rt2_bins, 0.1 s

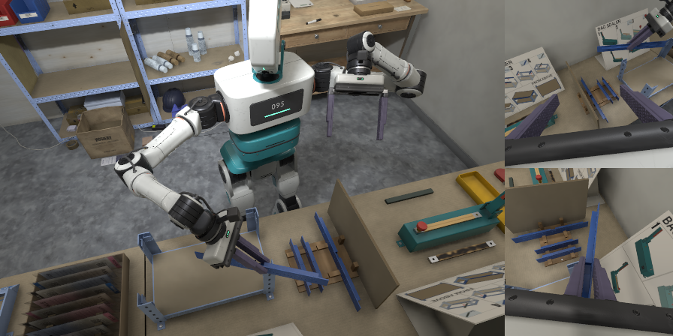R 590 -270 1095, 40 51 -76, 79 -61 1, 16. L 417 104 1256, 65 -40 -64, -52 -85 0, 128. Base. Camera 877 -399 1835, -61 25 -75, 41 91 -4

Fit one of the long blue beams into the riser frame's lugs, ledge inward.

0 122 108 124 129 127 145 254 128 128 128 128 128 128 0 128 128 128
